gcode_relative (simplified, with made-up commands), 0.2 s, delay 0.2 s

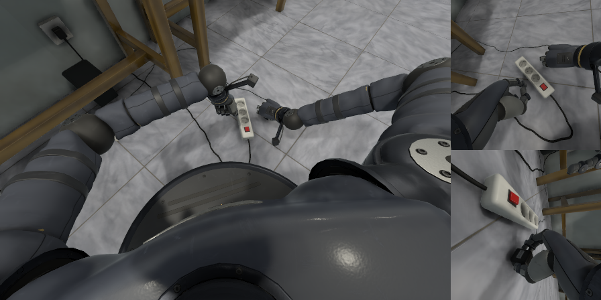R 494 -355 35, 40 -44 -81, 74 67 0, 32, tips 23 25 124, 23 73 126, 5 70 125, -10 43 56, -22 42 51. L 429 -151 163, -46 -6 -89, -85 33 41, 0, tips 33 -78 94, 29 -110 121, 5 -40 64, -10 -38 59, -22 -37 55. Camera 106 -18 699, 38 -12 -92, -31 -95 0

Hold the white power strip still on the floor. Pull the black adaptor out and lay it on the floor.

T1 G91 G1 X0.3 Y0.0 Z-0.7 A0.0 B0.0 C0.0 S17.5
